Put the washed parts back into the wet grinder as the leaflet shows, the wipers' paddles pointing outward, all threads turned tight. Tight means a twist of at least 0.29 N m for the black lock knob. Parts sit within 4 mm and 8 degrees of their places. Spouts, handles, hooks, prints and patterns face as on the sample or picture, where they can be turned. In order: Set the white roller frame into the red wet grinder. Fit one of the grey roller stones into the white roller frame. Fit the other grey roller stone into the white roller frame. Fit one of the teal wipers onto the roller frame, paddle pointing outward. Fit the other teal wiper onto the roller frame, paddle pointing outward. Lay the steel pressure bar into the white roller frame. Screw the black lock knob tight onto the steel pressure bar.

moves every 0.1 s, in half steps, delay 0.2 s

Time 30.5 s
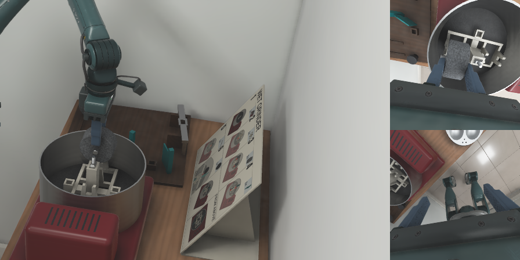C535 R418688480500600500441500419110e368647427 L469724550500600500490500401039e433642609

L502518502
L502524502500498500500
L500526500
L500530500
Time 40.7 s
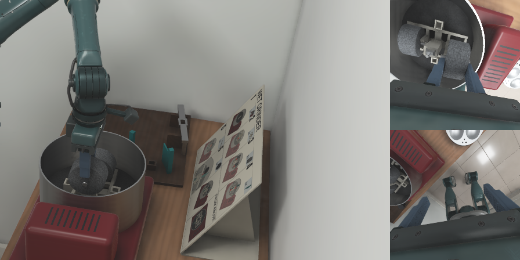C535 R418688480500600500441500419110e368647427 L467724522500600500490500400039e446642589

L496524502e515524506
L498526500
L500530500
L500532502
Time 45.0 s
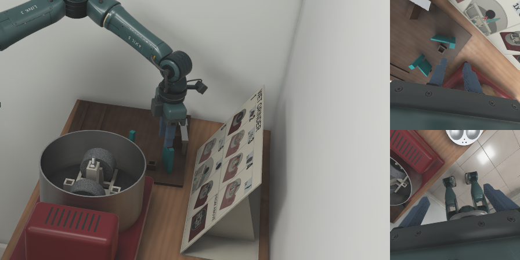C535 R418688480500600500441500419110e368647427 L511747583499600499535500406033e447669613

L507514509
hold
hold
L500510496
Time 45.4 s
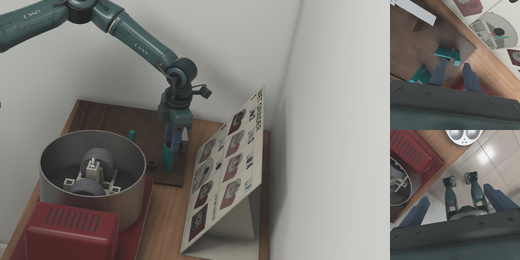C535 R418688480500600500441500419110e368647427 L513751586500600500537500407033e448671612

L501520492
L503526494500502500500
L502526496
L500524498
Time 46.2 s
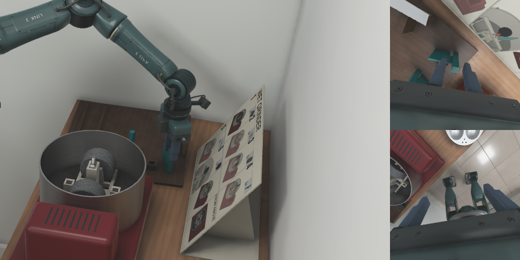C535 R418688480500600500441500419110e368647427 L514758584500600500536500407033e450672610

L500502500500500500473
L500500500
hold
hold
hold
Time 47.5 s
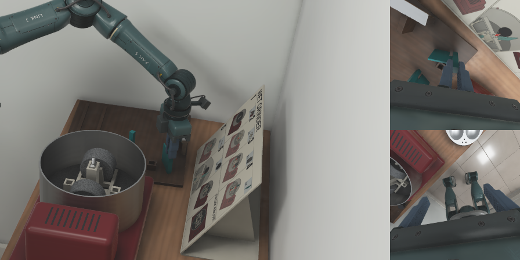C535 R418688480500600500441500419110e368647427 L514758584500600500536500407010e450672610

L489438489500494500500e481490522
L478422481500488500500e475486527
R500500500 L465414470500478500500
L456412463500470502500
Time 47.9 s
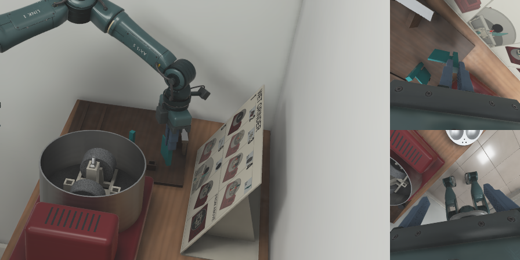C535 R418688480500600500441500419110e368647427 L511746582501600500540500408010e446670614

L450412460500466502500
L449412458500466500500
L445414453500466500500
L441420451500466502500
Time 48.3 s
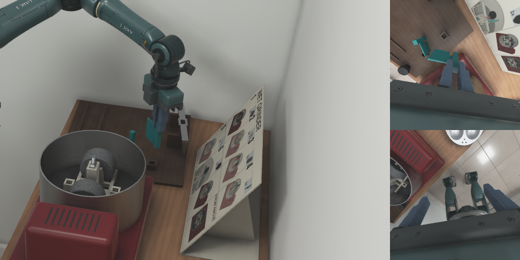C535 R418688480500600500441500419110e368647427 L501727574501600500561499421010e440664618

L436430446500466502500
L430438442500464502500
L425454437500466502500e485462490
L419470432500466502500
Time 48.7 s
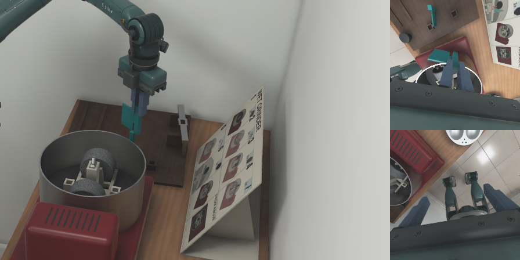C535 R418688480500600500441500419110e368647427 L487711563501600500580500440010e435654617

L418490430500466500500
L418506430500466500500
L421528434498466502500
L428550441498466502500
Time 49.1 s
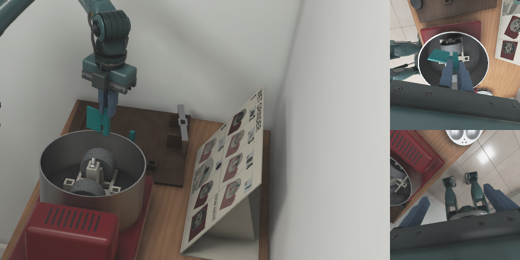C535 R418688480500600500441500419110e368647427 L469708548501600501592499462010e432645613

L445574453498466502500
L462586465498470502500e525492459
L480576482498480500500e526502469
L491554493
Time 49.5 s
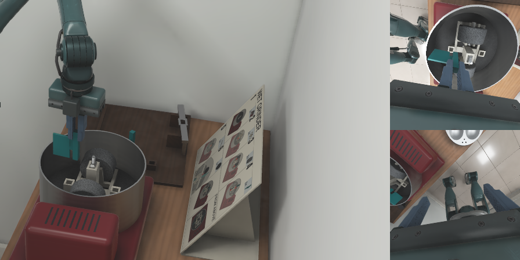C535 R418688480500600500441500419110e368647427 L456722538500600500599500486010e435640604

L496526498500498500500
hold
hold
L502500500
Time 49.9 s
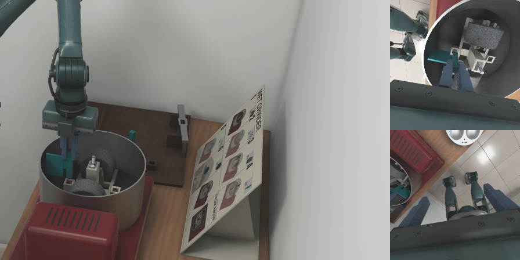C535 R418687480500600500441500419110e368647427 L455730537500600500599500490010e438640601

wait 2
L500502500
L498508502
L498510502
L498510502
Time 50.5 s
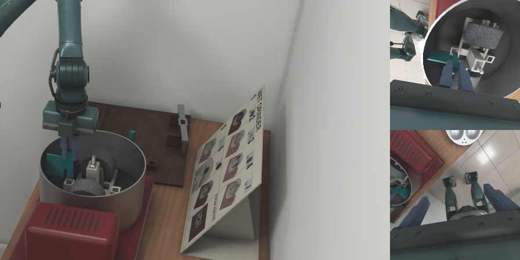C535 R418688480500600500441500419110e368647427 L455730537500600500599500490010e438640601

L498512502
L500512502
L500510500
L500510500
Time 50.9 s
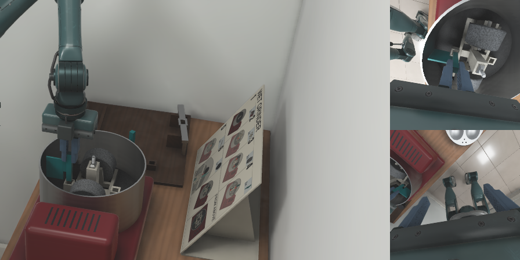C535 R418688480500600500441500419110e368647427 L455733538500600500599500490010e439640600

L500512500
L500512500
L500512500
L500514500
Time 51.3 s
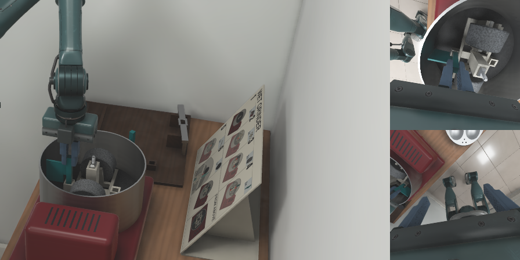C535 R418687480500600500441500419110e368647427 L455735537500600500599500490010e440641599

L500516502
L500516502
L500516502
L500516500
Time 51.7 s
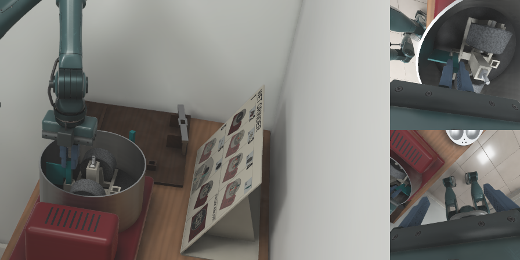C535 R418688480500600500441500419110e368647427 L455737537500600500599500490010e441641598

L500516500
L500516502
L500520502
hold
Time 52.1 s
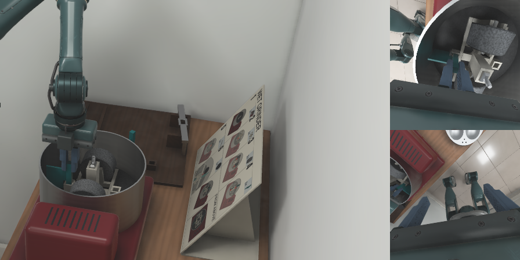C535 R418687480500600500441500419110e368647427 L455739537501600500599499490010e441641597

hold
L500508502500500502512
L500498502
L500494502
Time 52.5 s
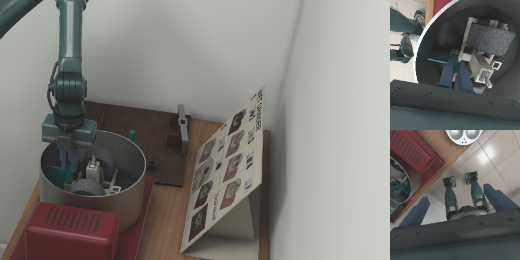C535 R418688480500600500441500419110e368647427 L455739537501600500599499490013e441641597

L500492500
L500480500
L502464502
L508456515500508500500
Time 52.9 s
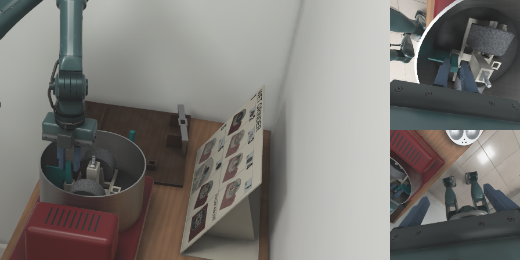C535 R418687480500600500441500419110e368647427 L455736538500600500599500490022e440641599

L518454532500522500511
L533462562500546500500e474548584
L543472583500568502500e471570595
L547480594500582502500
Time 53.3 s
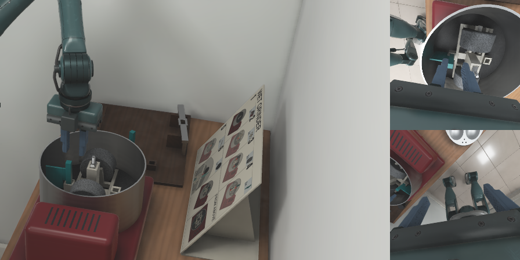C535 R418687480500600500441500419110e368647427 L459727545501600500596499472033e435645611

L549486596500584500500
L551496599502584498500
L551506599502584498500
L549520596502582500500
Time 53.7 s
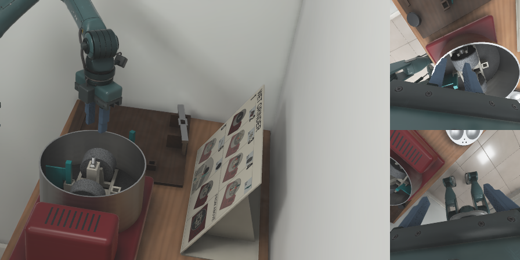C535 R418687480500600500441500419110e368647427 L469724566500600499562499421033e427660627

L547534594502582500500
L544552588502582498500
L539564579500582498500
L536574573500580498500
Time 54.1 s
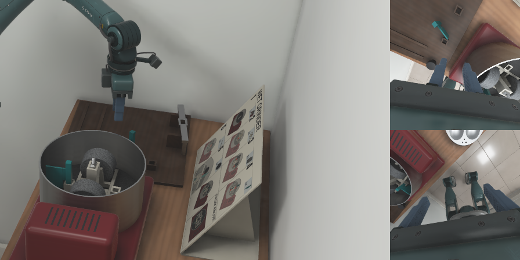C535 R418687480500600500441500419110e368647427 L479731585499600499505499400033e422663631

L531576564502574498500
L521562543502550500500
L511544525500524500500
L507524513500510498500
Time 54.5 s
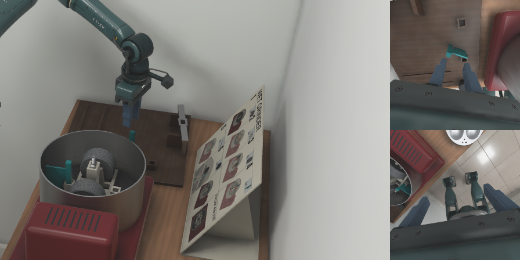C535 R418687480500600500441500419110e368647427 L486746598499600500455500410033e424667632

hold
hold
hold
L498512500
L498524502
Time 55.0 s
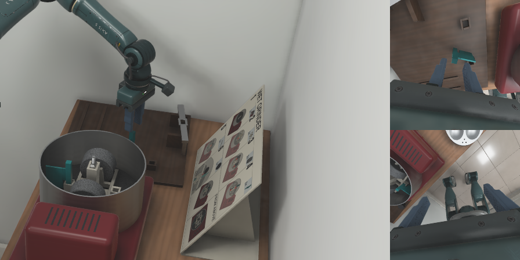C535 R418688480500600500441500419110e368647427 L487749600500600500451500413033e424668632

L498534502
L500534500
L500530500500502500500
L500522500
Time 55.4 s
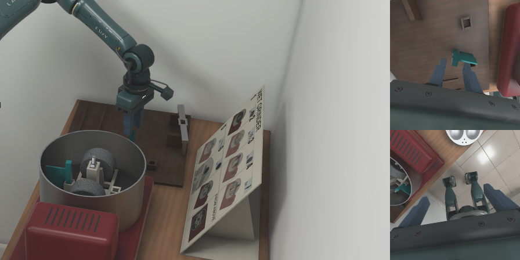C535 R418688480500600500441500419110e368647427 L487755600500600500452500412033e426670631

L500510500500500500500
hold
hold
L500500500500500500473
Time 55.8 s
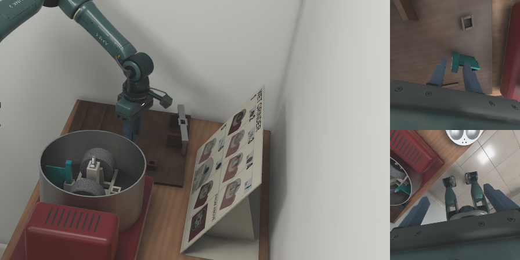C535 R418688480500600500441500419110e368647427 L487758600500600500451500413033e427671631

hold
hold
hold
hold
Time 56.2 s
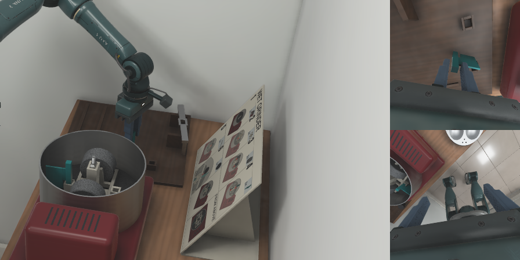C535 R418688480500600500441500419110e368647427 L487758600500600500451500413014e427671631

hold
L500500500500500500496
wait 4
L500482500
L500464498500498500500
L499442490500490500500
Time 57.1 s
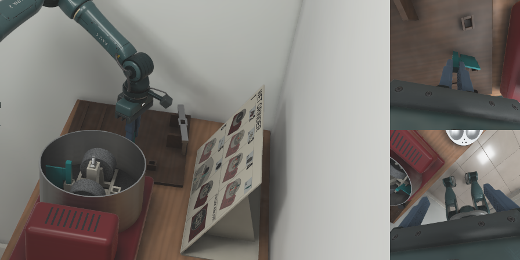C535 R418688480500600500441500419110e368647427 L487758600500600500451500413010e426670631

L499428478500480500500
L496416463500462500500
L496414451500446500500
L496414445500438500500
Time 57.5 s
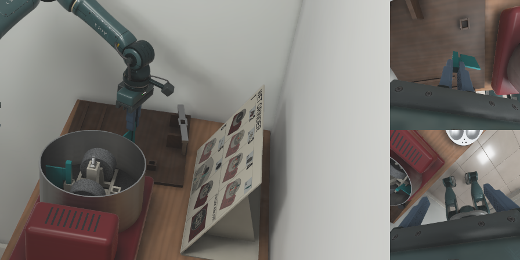C535 R418688480500600500441500419110e368647427 L486745597500600500461500408010e424666631

L497414443500436500500
L495418439500438502500
L495422435500438502500
L496432433500438500500e537502476
